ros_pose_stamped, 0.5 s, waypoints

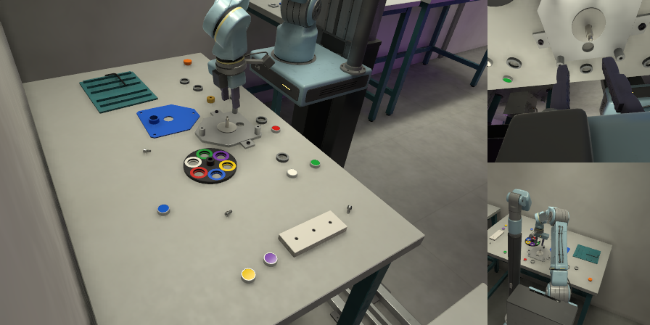R 509 330 101, -14 2 -99, 5 -100 -2, 38. Base. Camera 923 1000 543, -44 -65 -62, -85 52 6
pose: {position: {x: 0.5091, y: 0.3302, z: 0.1006}, orientation: {x: -0.997, y: -0.028, z: 0.067, w: 0.010}}
gripper: {position: 0.0376}
base: {forward: 0.0000, left: 0.0000, turn_left: 0.000}

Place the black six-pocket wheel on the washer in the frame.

pose: {position: {x: 0.5849, y: 0.3947, z: 0.1505}, orientation: {x: -0.995, y: -0.099, z: 0.019, w: 0.001}}
gripper: {position: 0.0266}
